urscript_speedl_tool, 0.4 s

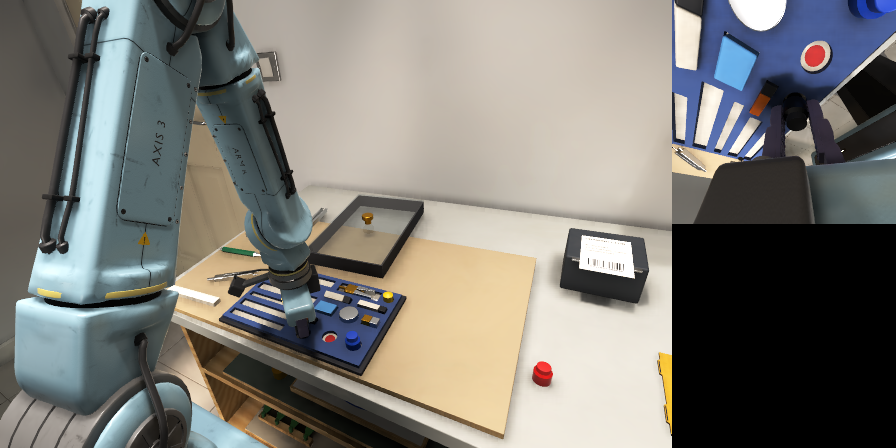R -119 450 496, 0 100 0, 26 0 -97, 23. Base. Camera 499, -6 48 88, 99 12 0

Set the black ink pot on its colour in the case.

speedl(in_tool([-0.001, 0.002, 0.023, 0.00, 0.00, 0.00]), a=5)
rq_move(255)
set_base([0.000, 0.000, 0.000])
